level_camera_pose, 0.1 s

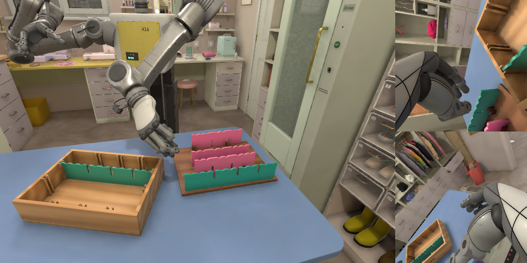R -548 109 819, 68 42 -61, -72 20 -66, 104, tips 9 -10 133, 25 112 135, 7 113 135, -11 113 131. L -63 317 479, 68 73 3, -6 2 100, 14, tips 16 -35 134, 25 -66 136, 7 -66 135, -11 -43 71. Base. Camera 454, 1 49 87, 100 -1 0
R363527455568542439428520434104t500500500i500500500m500500500r500500500 L484579370568573503494502600014t500500500i500500500m500500500r500500500 B500500500

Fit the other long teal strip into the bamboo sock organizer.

L498580370568573507488501599015t500501500
